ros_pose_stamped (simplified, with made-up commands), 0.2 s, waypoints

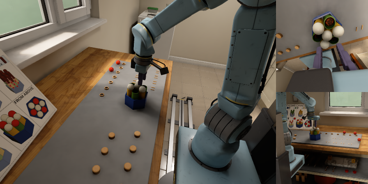R 386 -100 145, 1 -1 -100, -12 -99 1, 35. Base. Camera 291 450 495, 15 -80 -59, -97 -24 8
pose: {position: {x: 0.3861, y: -0.0998, z: 0.1454}, orientation: {x: 0.998, y: -0.061, z: 0.005, w: 0.004}}
gripper: {position: 0.0354}
base: {forward: 0.0000, left: 0.0000, turn_left: 0.000}

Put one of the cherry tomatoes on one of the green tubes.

pose: {position: {x: 0.4170, y: -0.1291, z: 0.1494}, orientation: {x: 0.998, y: -0.059, z: 0.006, w: 0.004}}
base: {forward: -0.0001, left: -0.0005, turn_left: 0.000}
